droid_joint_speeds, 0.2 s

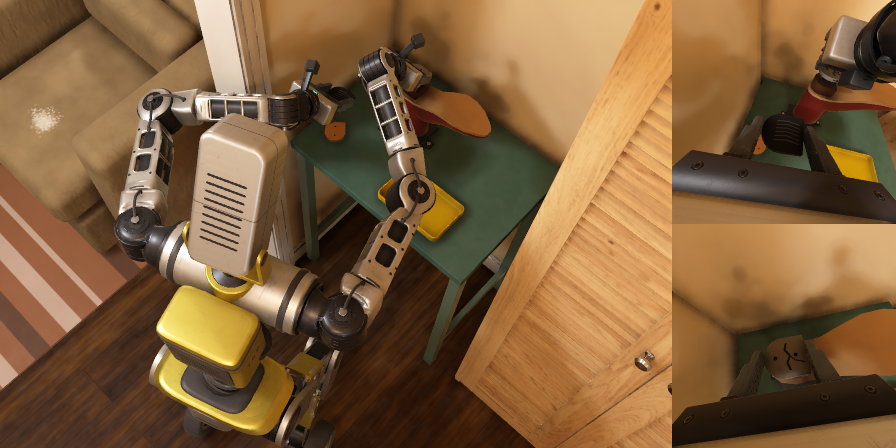R joints 90 6 -68 51 -142 84 57, 702 -110 993, 66 -22 -72, -32 -95 0, 56. L joints 88 27 -74 106 -135 78 62, 559 26 999, 78 -23 -59, -28 -96 0, 56. Torso joints 301. Base. Camera -377 -416 2399, 41 19 -89, 42 -91 -1

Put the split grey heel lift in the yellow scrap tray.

[0.02, 0.33, 0.07, 0.71, 0.11, 0.34, 0.05, 0.58, 0.00, -0.01, 0.00, 0.00, 0.00, 0.01, 0.00, 0.58, 0.000, 0.000, 0.000, 0.00]
